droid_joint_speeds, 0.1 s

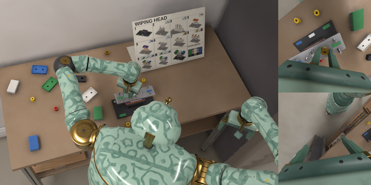R joints 20 134 7 131 163 -91 60, 300 -323 307, 0 0 -100, 0 100 0, 110. L joints 105 43 -104 117 120 -95 95, 426 171 107, 0 0 -100, 11 99 0, 24. Torso joints 322. Base. Camera -357 3 1506, 50 7 -86, 30 -95 9

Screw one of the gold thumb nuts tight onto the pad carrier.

[-0.06, -0.02, 0.00, 0.02, -0.06, 0.05, 0.01, 0.00, -0.47, 0.04, 0.50, -0.02, -0.04, -0.43, -2.01, 1.00, 0.015, 0.000, 0.000, 0.00]
